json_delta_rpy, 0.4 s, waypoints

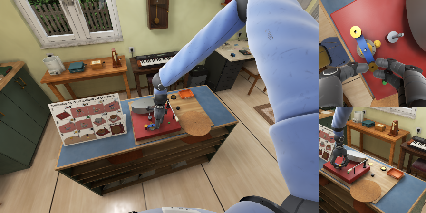R 673 -69 951, 2 4 -100, 95 -32 0, 13, tips 0 -21 159, 15 16 161, -15 12 160. Base. Head -7 46. Camera 138 -14 1680, 69 -8 -72, -12 -99 0

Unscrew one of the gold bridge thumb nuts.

{"arm": {"position": {"x": 0.4, "y": -0.5, "z": 0.3}, "rotation": {"roll": -0.1, "pitch": 1.6, "yaw": -32.6}, "grip": 0.14, "thumb": {"thumb_x": 0.0, "thumb_y": -5.5, "thumb_z": 0.2}, "index": {"index_x": 0.0, "index_y": 5.1, "index_z": 0.1}, "middle": {"middle_x": 0.0, "middle_y": 3.8, "middle_z": -0.7}}, "base": {"forward": 0.0, "left": 0.1, "turn_left": 0.0}}
